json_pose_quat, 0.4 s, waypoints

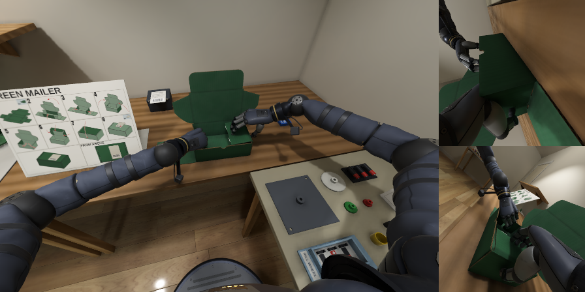R 573 -199 73, 20 35 -92, 16 91 38, 63, tips 15 8 125, 21 87 125, 4 86 125, -12 86 122, -28 88 109. L 621 -10 40, 86 5 -50, -6 100 0, 0, tips 17 -37 107, 20 -50 108, 7 -45 63, -10 -43 56, -22 -42 51. Base. Head -11 47. Camera 127 -15 515, 67 -13 -73, -19 -98 0
{"right": {"position": [0.573, -0.199, 0.073], "rotation": [0.084, 0.096, 0.974, 0.186], "gripper": 0.063, "thumb": [0.015, 0.008, 0.125], "index": [0.021, 0.087, 0.125], "middle": [0.004, 0.086, 0.125], "ring": [-0.012, 0.086, 0.122], "little": [-0.028, 0.088, 0.109]}, "left": {"position": [0.621, -0.010, 0.040], "rotation": [0.499, -0.027, 0.866, 0.015], "gripper": 0.000, "thumb": [0.017, -0.037, 0.107], "index": [0.020, -0.050, 0.108], "middle": [0.007, -0.045, 0.063], "ring": [-0.010, -0.043, 0.056], "little": [-0.022, -0.042, 0.051]}, "base": [0.000, 0.000, 0.000], "head": [-0.192, 0.826]}

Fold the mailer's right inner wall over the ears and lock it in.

{"right": {"position": [0.574, -0.200, 0.065], "rotation": [0.084, 0.097, 0.974, 0.185], "index": [0.022, 0.086, 0.125], "little": [-0.027, 0.088, 0.109]}, "left": {"position": [0.622, -0.009, 0.032], "rotation": [0.515, -0.026, 0.857, 0.014], "thumb": [0.021, -0.060, 0.089], "index": [0.024, -0.029, 0.089], "ring": [-0.010, -0.042, 0.056], "little": [-0.021, -0.041, 0.052]}}
